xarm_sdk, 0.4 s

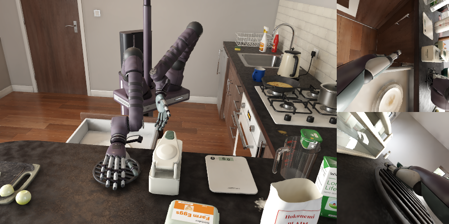R 704 -661 123, 39 -36 -85, 73 -44 53, 15, tips 77 100 97, 32 126 135, 6 133 144, -20 126 137, -45 106 117. L 425 -296 196, 28 -95 -15, -60 -30 74, 15, tips 77 -100 97, 31 -125 135, 6 -134 143, -20 -126 137, -45 -106 117. Camera 1437 -1047 816, -69 58 -43, 64 77 3
right.set_servo_cartesian([703.6, -660.8, 123.2, 148.1, 4.8, 55.5])
right.set_gripper_position(114)
right.move_thumb(77.0, 99.5, 97.2)
right.move_index(31.8, 126.3, 134.7)
right.move_middle(5.8, 133.4, 144.0)
right.move_ring(-20.2, 125.6, 137.1)
right.move_little(-44.8, 105.8, 117.2)
left.set_servo_cartesian([425.4, -296.2, 195.7, 101.7, -40.8, 9.0])
left.set_gripper_position(111)
left.move_thumb(76.6, -99.6, 97.2)
left.move_index(30.9, -125.1, 134.9)
left.move_middle(5.6, -133.8, 143.4)
left.move_ring(-20.0, -126.2, 137.5)
left.move_little(-44.9, -106.0, 117.3)

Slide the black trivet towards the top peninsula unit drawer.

right.set_servo_cartesian([670.2, -645.3, 121.7, 148.6, 4.8, 55.6])
right.set_gripper_position(99)
right.move_thumb(76.9, 99.5, 97.3)
right.move_index(30.8, 121.6, 136.5)
right.move_middle(5.7, 133.6, 143.9)
right.move_ring(-19.8, 125.2, 137.7)
right.move_little(-44.7, 106.5, 117.3)
left.set_servo_cartesian([425.5, -296.2, 195.6, 101.7, -40.8, 8.9])
left.set_gripper_position(109)
left.move_index(31.0, -125.0, 135.6)
left.move_middle(5.6, -133.9, 144.0)
left.move_little(-44.8, -105.8, 117.3)
